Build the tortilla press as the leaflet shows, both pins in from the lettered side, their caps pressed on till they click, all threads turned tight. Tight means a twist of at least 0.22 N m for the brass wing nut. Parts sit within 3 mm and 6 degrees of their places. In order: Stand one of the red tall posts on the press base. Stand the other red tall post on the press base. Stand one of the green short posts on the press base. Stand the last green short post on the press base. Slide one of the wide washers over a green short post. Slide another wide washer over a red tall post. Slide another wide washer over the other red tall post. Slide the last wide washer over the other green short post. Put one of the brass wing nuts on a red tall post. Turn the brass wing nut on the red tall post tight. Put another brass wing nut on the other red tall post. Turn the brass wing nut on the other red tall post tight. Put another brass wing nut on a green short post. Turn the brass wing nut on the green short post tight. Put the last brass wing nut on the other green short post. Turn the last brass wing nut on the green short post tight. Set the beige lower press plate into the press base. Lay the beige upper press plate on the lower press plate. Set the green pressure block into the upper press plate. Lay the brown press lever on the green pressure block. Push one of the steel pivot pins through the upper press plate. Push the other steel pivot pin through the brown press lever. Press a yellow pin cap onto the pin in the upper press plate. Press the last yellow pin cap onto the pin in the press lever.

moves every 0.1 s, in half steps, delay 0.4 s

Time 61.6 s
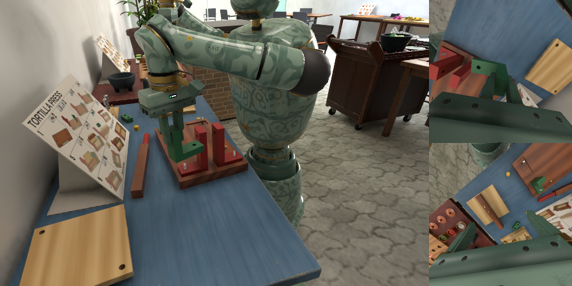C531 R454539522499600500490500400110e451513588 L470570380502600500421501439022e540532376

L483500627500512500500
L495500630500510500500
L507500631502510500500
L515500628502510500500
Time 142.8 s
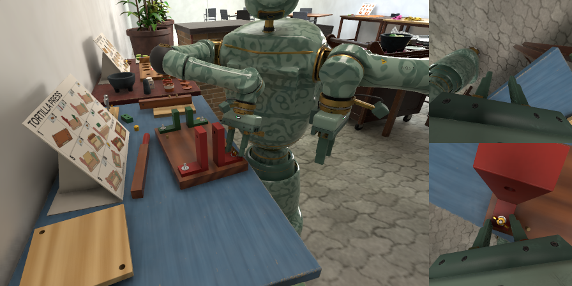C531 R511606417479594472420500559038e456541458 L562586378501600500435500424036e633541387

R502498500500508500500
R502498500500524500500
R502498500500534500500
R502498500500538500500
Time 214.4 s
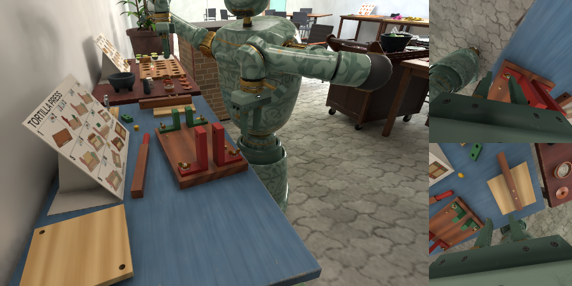C531 R446552529500600500496500600034e428515597 L521586414501600500418500442036e593541406

B505508503
B508513505
B511517507
B513521508
B516525510
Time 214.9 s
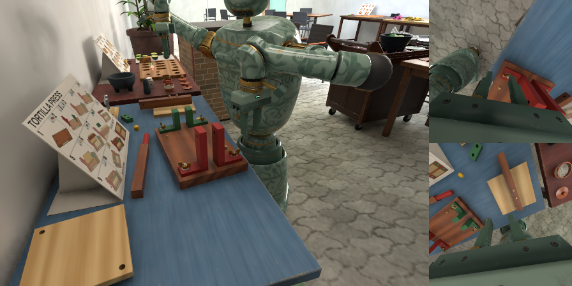C531 R446552528500600500496500600034e428514596 L522586414501600500418500442036e593541405

B518529511
B520532512
B522535514
B523538515
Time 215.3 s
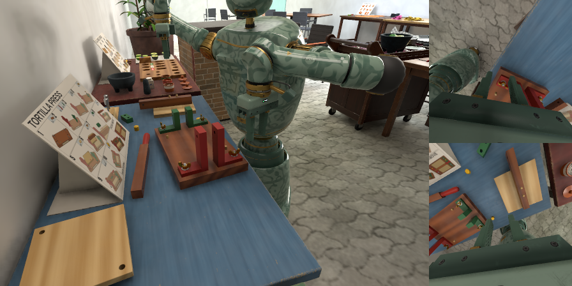C531 R448552518500600500494500600034e428514586 L526586405501600500419500441036e597541398

B524540515
B526542516
B526543517
B527544517
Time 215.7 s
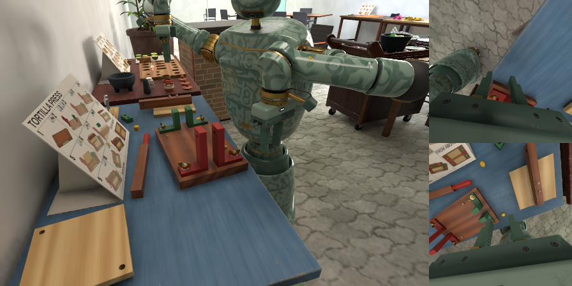C531 R451552499500600500490500600034e429514566 L533586389501600500422500438036e605541384

R502498502 B527545517
B527545517
B527544517
B526542517
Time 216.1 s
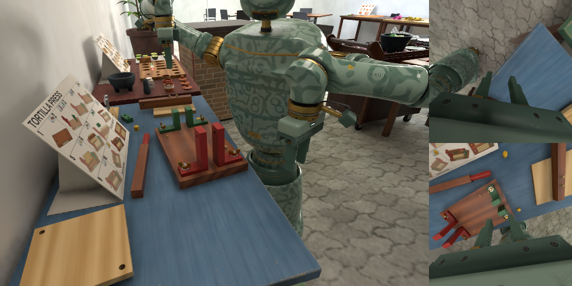C531 R457552475500600500486500599034e432514540 L544586368501600500425500434036e616541367

B525541516
B524539515
B523537514
B521534513
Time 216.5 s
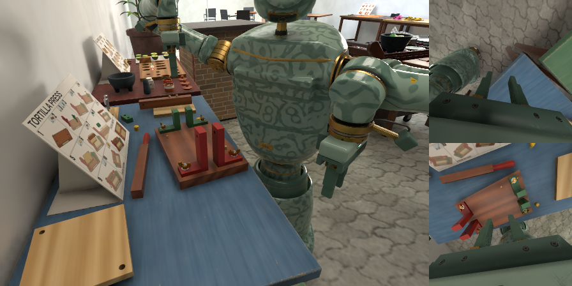C531 R465552448500600500481500598034e437514513 L557586347501600500428500431036e629541349

B519531512
B517527511
B515523509
B512519508
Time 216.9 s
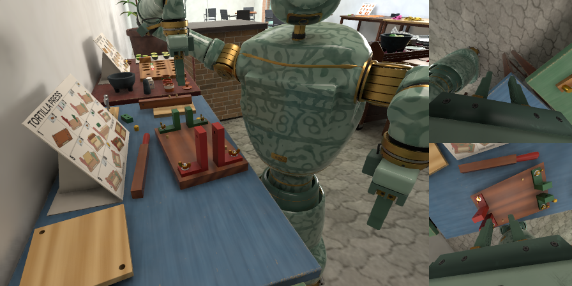C531 R473552425500600500476500597034e442514488 L570586328501600500431500427036e641541334

B509515506
B507511504
B504507502
hold
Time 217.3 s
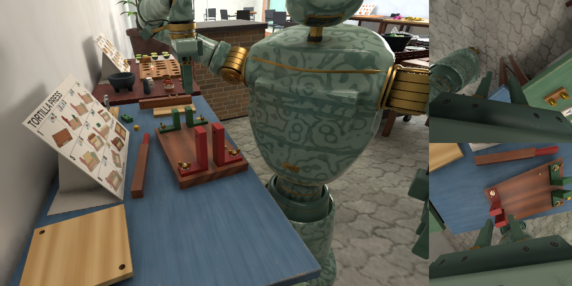C531 R479552409500600500473500596034e446514471 L579586315501600500434500425036e650541323

hold
hold
hold
hold
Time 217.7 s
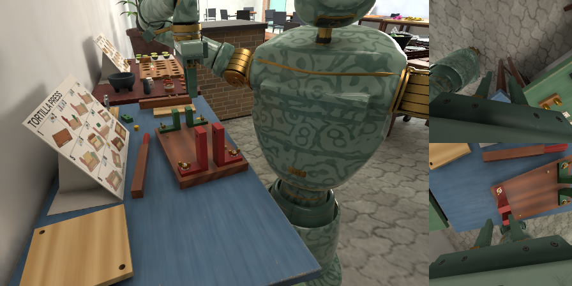C531 R482552402500600500472500596034e448514464 L583586309501600500434500424036e654541318

hold
hold
R495504494500500500536
R487512485
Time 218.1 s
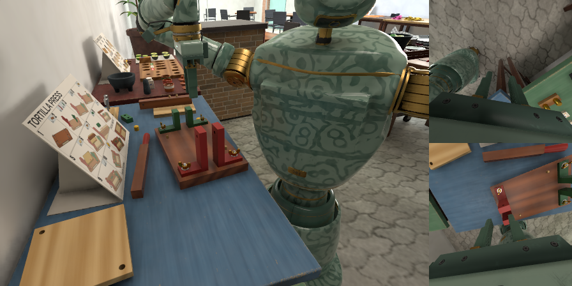C531 R482552403500600500472500596034e448514464 L583586309501600500435500424036e654541318

R474522470
R462532455
R449544439
R438554427
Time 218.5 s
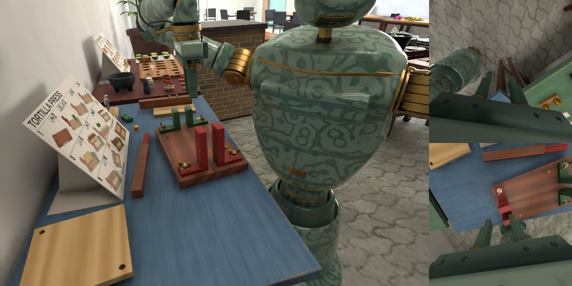C531 R482552402500600500472500596052e448515464 L583586310501600500434500424036e654541318

R433558418
R429558416
R429558416
R431558416
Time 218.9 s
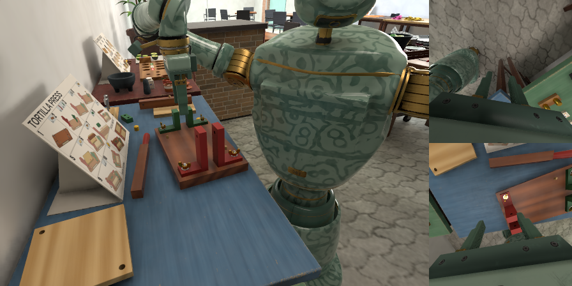C531 R474558393500600501472500596070e447517458 L583586310501600500434500424036e654541318

R431556416
R431556414
R431556414
R431558416
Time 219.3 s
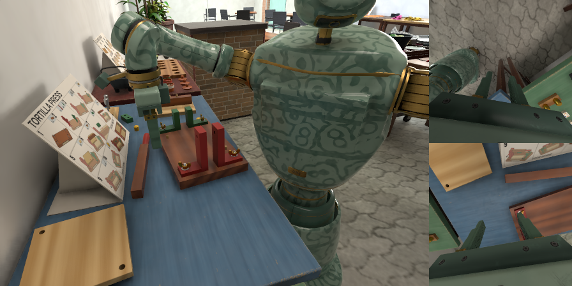C531 R460570376501600501472499596070e445521446 L583586310501600500434500424036e654541318

R431558418
R434556422
R447554435
R462550453
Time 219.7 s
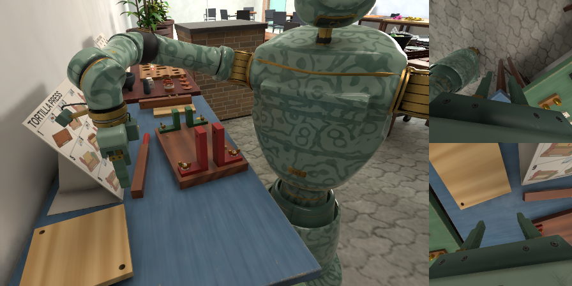C531 R446582358501600501472500596070e447527430 L583586309501600500434500424036e654541318

R478540474
R493528491
hold
R500502500
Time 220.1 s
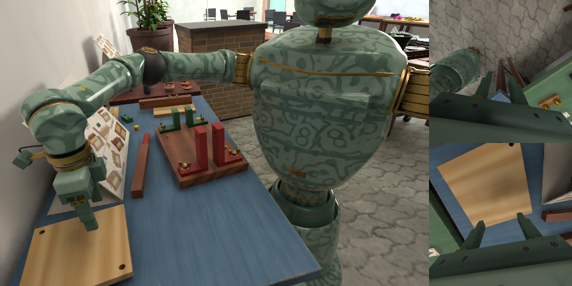C531 R433594342502600501472500596070e455537410 L583586309501600500434500424036e654541318

hold
hold
hold
hold
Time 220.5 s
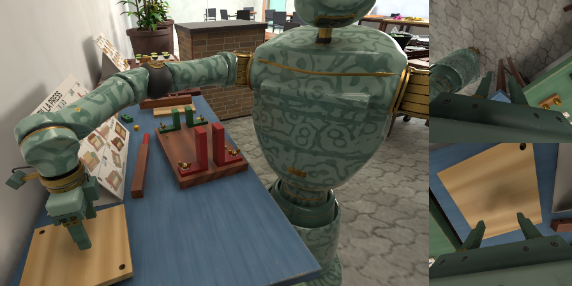C531 R430601338501600500472500596070e459542405 L583586310501600500434500424036e654541318

hold
R500502500
R498506500
R498510500500502500500
R500510500
R500510500
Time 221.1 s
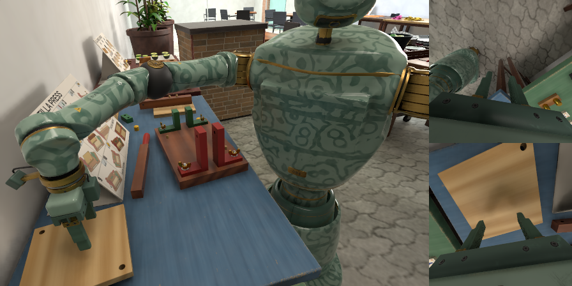C531 R430601338500600500472501596070e459542405 L583586309501600500435500424036e654541318

R500510502
R500510502
R500510502
R500510500
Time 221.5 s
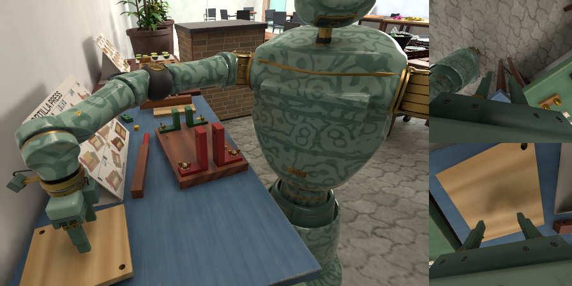C531 R430603338501600500473501596070e459543404 L583586309501600500434500424036e654541318

R502510500
R502510502
R500510502
R500510500
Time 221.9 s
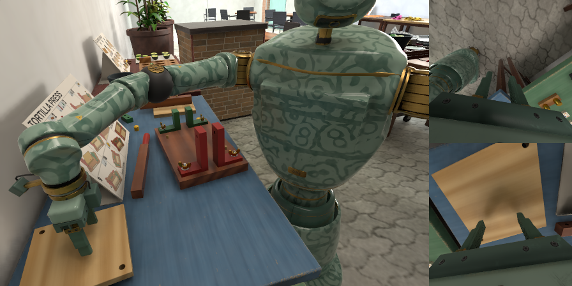C531 R430605338500600499473501596070e459545404 L583586309501600500434500424036e654541318

R500510500
R500510502
R500510502
R502510500
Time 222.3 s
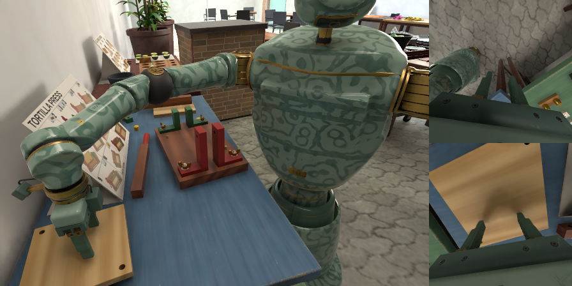C531 R430608338501600500473501596070e459546404 L583586309501600500434500424036e654541318

R502512500
R500512502
R500512502
R500500500
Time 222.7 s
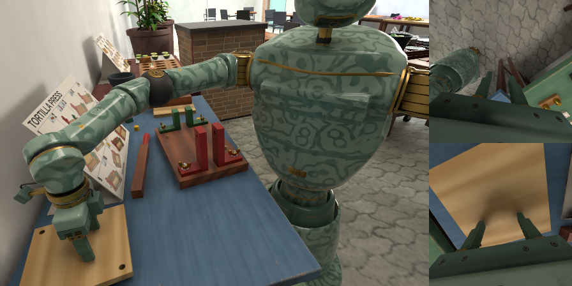C531 R430610338500600499473501596070e459547404 L583586309501600500434500424036e654541318

hold
hold
R500500502
hold
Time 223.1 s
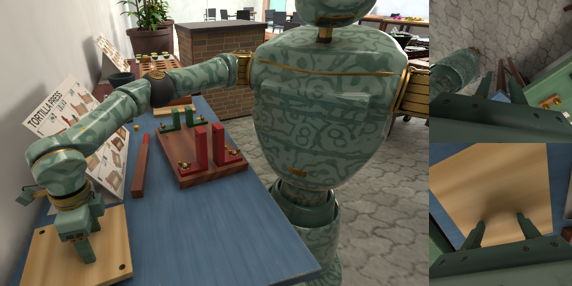C531 R430611338500600499473501596070e459548404 L583586310501600500435500424036e654541318

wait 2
R500506502
R500514502
R500518502
hold
R508518503
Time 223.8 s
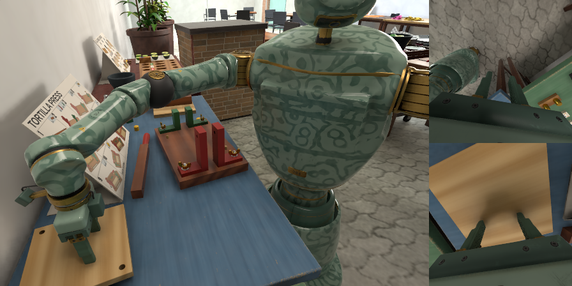C531 R430611338500600499473501596070e459548404 L583586309501600500434500424036e654541318

R516518505
R529518509
R541518512
R543518514
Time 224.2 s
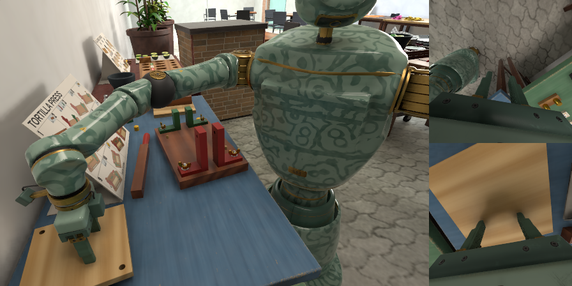C531 R430611338500600499473501596070e459548403 L583586310500600500435500424036e654541318

R545518514
R547520514
R545522514
R541520514
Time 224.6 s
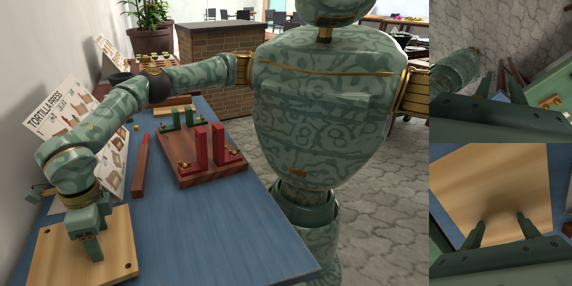C531 R434611339500600499473501596070e456546408 L583586310500600500434500424036e654541318

R545518514502500498500
R547516516
R549516516
R547514516
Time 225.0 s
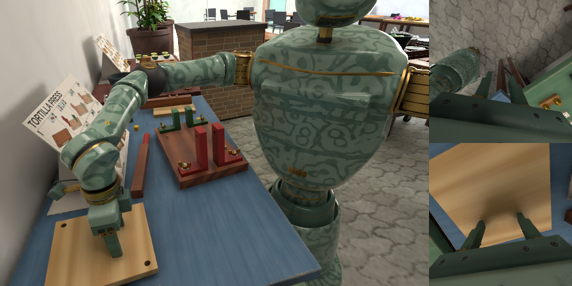C531 R443611341499600498473501596070e452545413 L583586310500600500435500424036e654541318

R547516516
R547516516
R549516516
R547518516
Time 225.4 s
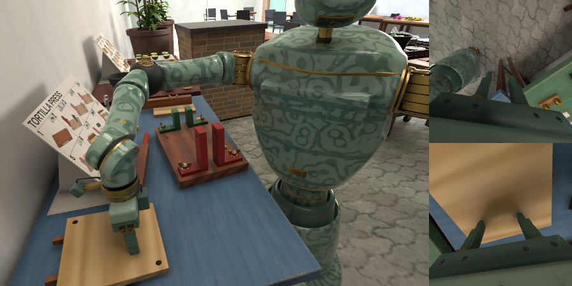C531 R452613344499600498474502596070e450544416 L583586310501600500434500424036e654541318

R547518514
R543520514
R547522516
R547522516
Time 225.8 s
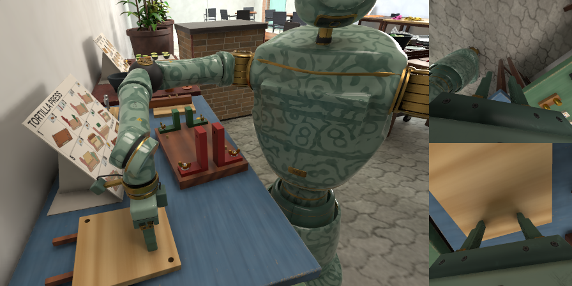C531 R461613346499600498474502596070e450544417 L583586310501600500434500424036e654541318

R545520516
R547518516
R545516516
R539516513
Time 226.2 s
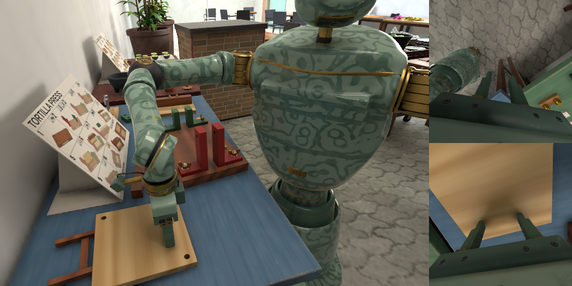C531 R470614349499600498473501596070e450543417 L583586310501600500434500424036e654541318

R529516510
R518512506
R500500500500500500500
hold
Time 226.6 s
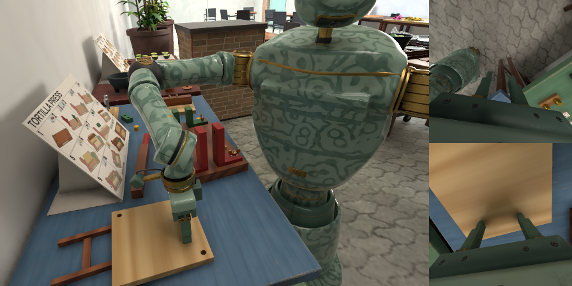C531 R478614351499600499473501596070e450543417 L583586310501600500434500424036e654541318

hold
R500500502
hold
R500494500 L496502504500500500524
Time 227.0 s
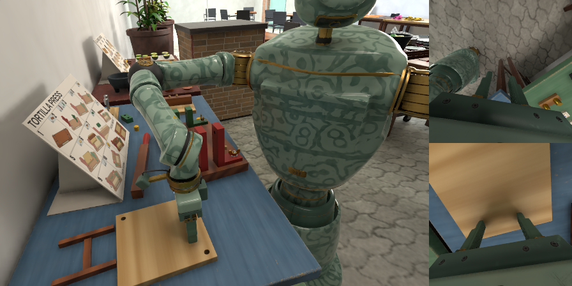C531 R480615352499600500473500596070e450544416 L583586310501600500434500424036e654541318

R500482500 L485504507500502500500
R494466499500506500500 L465506515500504500500
R482448498502518500500 L440510525498506502500
R464450497504536500500 L415514535498510504500
R446472493506560501500 L394516543498514504500
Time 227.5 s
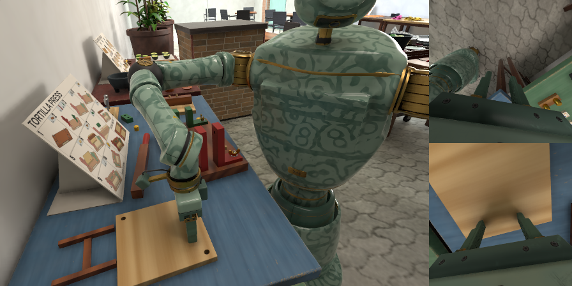C531 R480614352499600499473500596070e450544416 L583586310501600500435500424054e654541318

R436492493508576499490 L380520548496518506500
R436500493510582497500 L373522550496520506500
R440498495508582497500 L373520550495522508500
R444498493508582497500 L373520550495524510500
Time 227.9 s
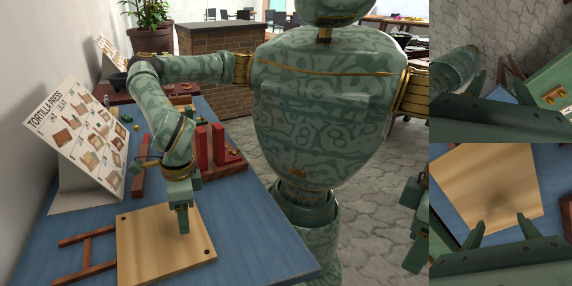C531 R476605352499600501486499599070e450539417 L571588314500600499431499427060e644541314

R442496493508582495500 L373520552495524510500
R441494491506582495500 L373520550495524510500
R437496491504574494500 L373520550495524508500
R437504491502560494500 L371520551495522508500
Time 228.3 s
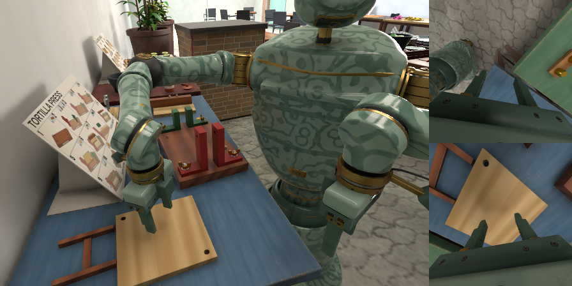C531 R463604350504600507542492590060e450540417 L546592324497600496422495438060e618542309

R449512492500542496500 L371520551497520510500
R472520496500520500500 L373520550497518510500
R494520499 L384520546497516508500
R500512500 L402524540498512506500
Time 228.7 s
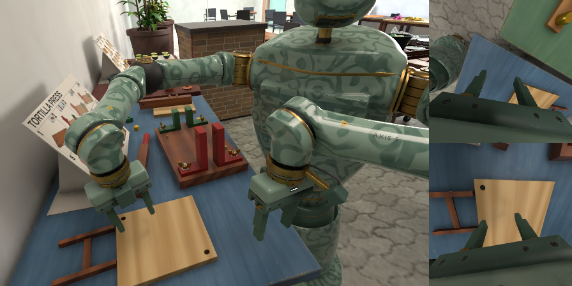C531 R451603348513599507584485552060e451543415 L519597334492600495413490452060e592546313

L431528528
L467530513
L492524503
hold
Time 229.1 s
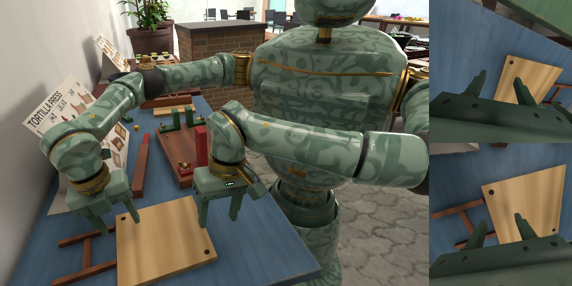C531 R444607346516599505593483534060e452546414 L493601345487599495408486464060e570551325

hold
hold
hold
hold
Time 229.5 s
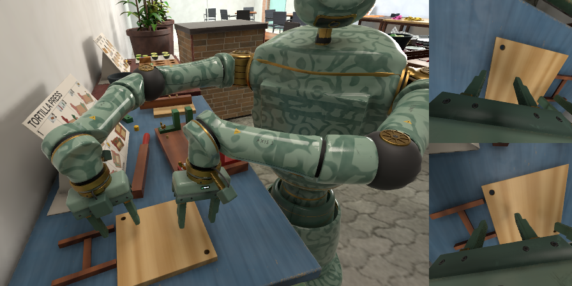C531 R444607346516599505592484535060e452547414 L484607348486599495407485467060e562555332

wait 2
R506516502 L500518500500500502500
R508532505 L498534498
R508540505500500498500 L496540498
R506532502 L494534499
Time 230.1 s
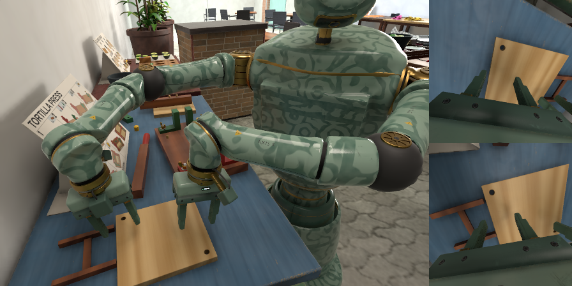C531 R443607346515599505592484535060e452547414 L484608348485599494407484467060e563556331

R510520505500500500500 L494522499
R514506505 L490508497
L492502497
hold
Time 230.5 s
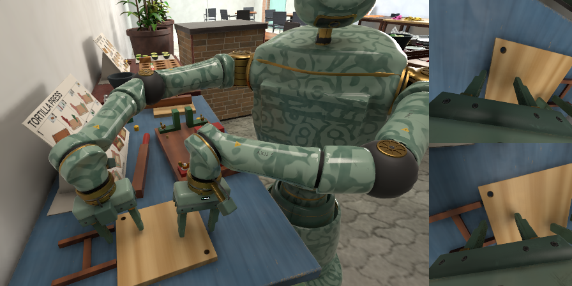C531 R445614347516599505592483535060e451550414 L484614348485599495407484466060e563559332

R506500501
hold
hold
R510500501 L494502499
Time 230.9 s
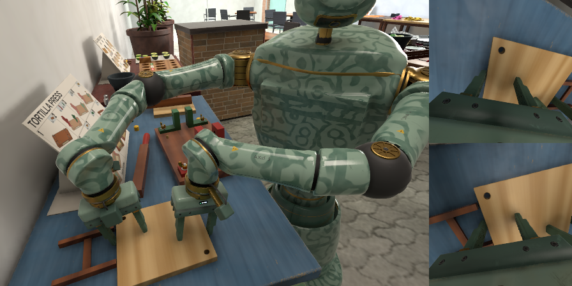C531 R446616347515599505592484535061e451551415 L483616347485599494407484467061e562561333

R512500501 L490502499
R514500501 L488502499
R516500501
L490502501500500502500
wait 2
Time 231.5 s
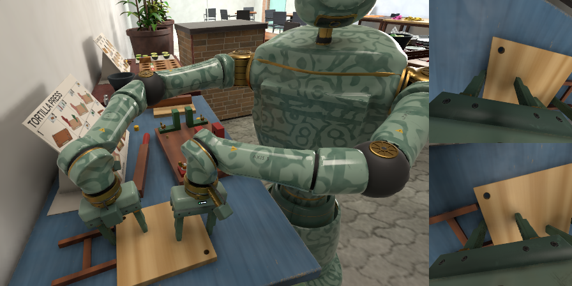C531 R446615347514599505593485534062e451551415 L482616347485599494407484467062e561561334

R516492499 L490494501
R518482500 L492482499
R524460498 L498462500
R534442497 L508444497
R553432490 L527432492
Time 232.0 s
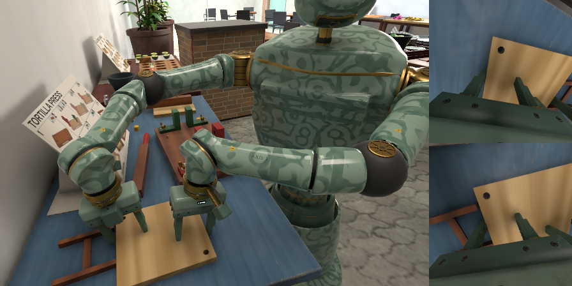C531 R446615347514599505593485534062e451551415 L482616347486599494407484467062e561561334

R569432486 L545430488
R580430485 L555430487
R582430485 L557430487
R582428485 L555428487
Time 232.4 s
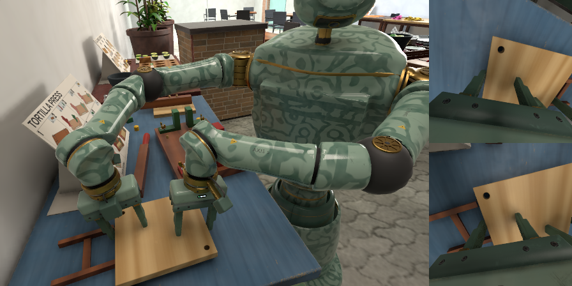C531 R447609347513599505593486534062e450547416 L483610347486599494407485467062e562557332

R582428485 L555428485
R580428485 L555428485
R580428485 L555428487
R579428487 L555428487
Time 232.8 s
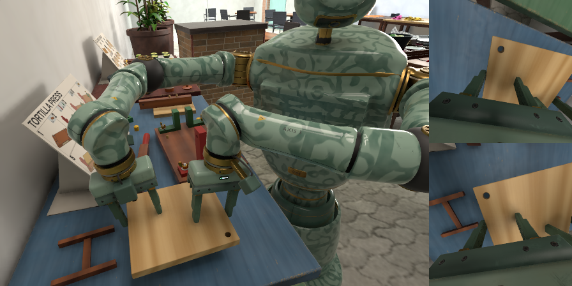C531 R459596344513599505593486534062e452540414 L495597344486599494407484467062e572549323

R579426487 L555426487
R579426487 L553426486
R577428488 L551428486
R569436490501498492500 L545436488
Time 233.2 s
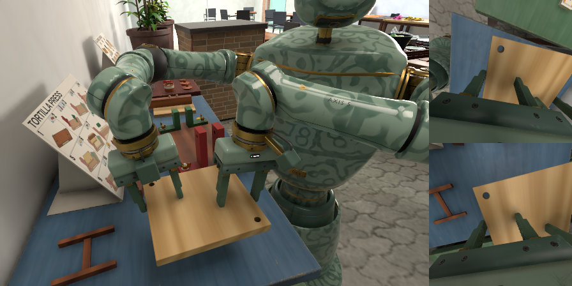C531 R472582341513599505593486534062e456532410 L508583341486599494407485467062e583539317

R561446493 L537446491
R547462496 L523460494
R534476499 L512474497
R524486500 L500484500
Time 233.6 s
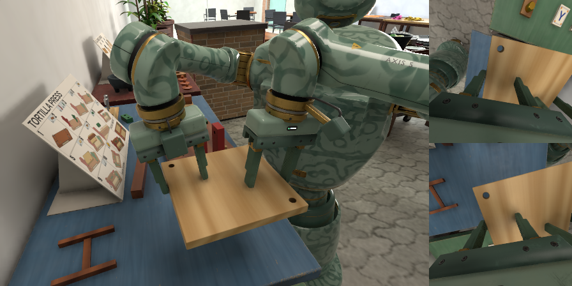C531 R485568338513599505593486534062e463524405 L521569338486599494407485467062e595529315

hold
L494494501
R518496504
hold
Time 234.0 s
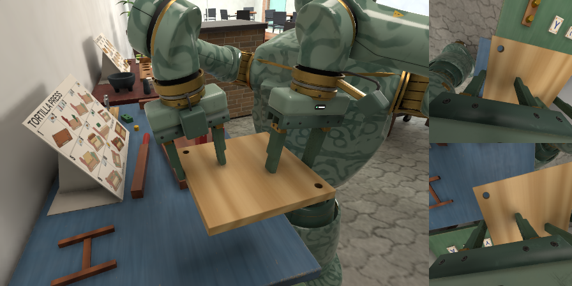C531 R492560336513599505593486534062e468520403 L527561336486599494407485468062e601524315

B498497499
B495492497
B491486495
B488480493
B484474491
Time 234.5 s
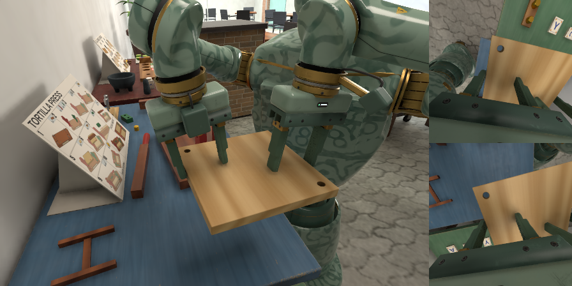C531 R492560336514599505593485534062e468520402 L528560336486599494407485467062e602524315

B481469489
B478464487
B475460485
B472457484
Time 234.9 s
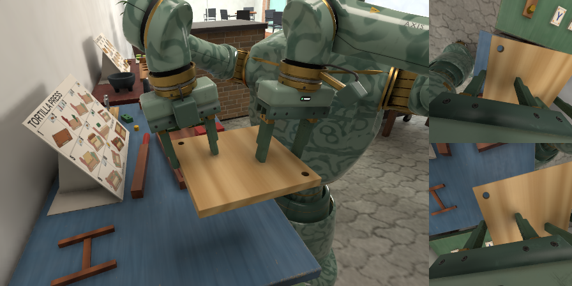C531 R487560345514599505593486532062e465520410 L523560344486599495406485469062e597524320

B470454483
B469451483
B468449482
B467448481
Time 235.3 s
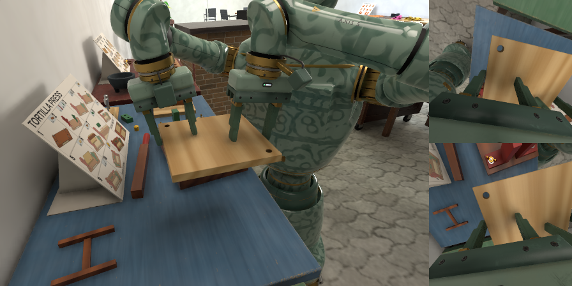C531 R476560365514599504595485529062e457520430 L512560364486599495405485473062e586524336

B467448481
B468448481
B468449482
B469452483
